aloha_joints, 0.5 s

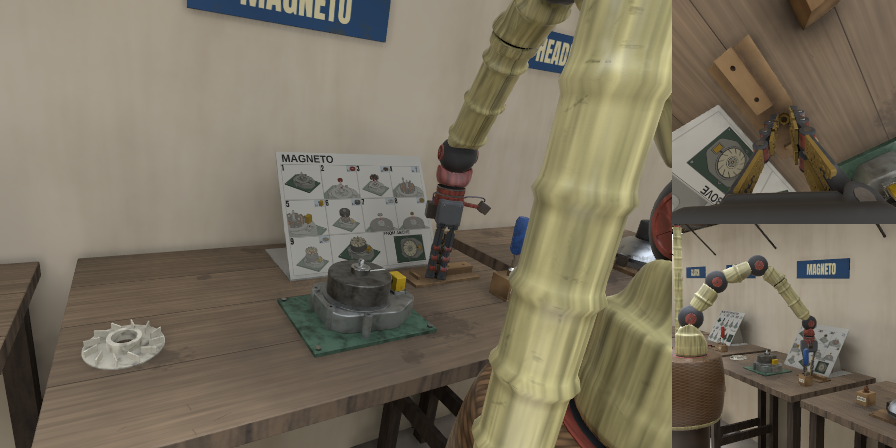R joints 1 35 22 85 1 37 -82, 666 -13 30, 1 1 -100, -99 17 -1, 17. Torso joints 265. Base. Camera -219 340 405, 95 -11 -30, -8 -99 10
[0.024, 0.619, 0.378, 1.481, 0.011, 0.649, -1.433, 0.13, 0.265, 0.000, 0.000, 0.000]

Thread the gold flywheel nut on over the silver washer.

[-0.010, 0.526, 0.377, 1.548, 0.010, 0.677, -1.511, 0.05, 0.265, 0.000, 0.000, 0.000]
